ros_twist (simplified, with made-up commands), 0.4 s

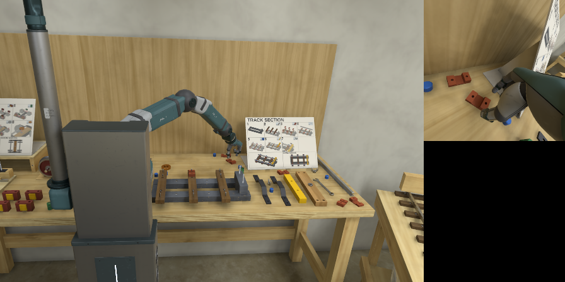R 608 -514 56, 19 11 -98, 48 -88 0, 29, tips 15 16 125, 15 77 126, 6 43 74. Base. Camera -986 -230 781, 92 -9 -37, -8 -100 4

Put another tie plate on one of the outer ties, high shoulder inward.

twist: {linear: {x: 0.000, y: -0.002, z: -0.003}, angular: {x: 0.00, y: 0.01, z: -0.01}}
gripper: {position: 0.029}
thumb: {thumb_x: 0.000, thumb_y: 0.000, thumb_z: 0.000}
index: {index_x: 0.000, index_y: 0.000, index_z: 0.000}
middle: {middle_x: 0.000, middle_y: 0.000, middle_z: 0.000}
cmd_vel: {linear: {x: 0.000, y: 0.000}, angular: {z: 0.000}}
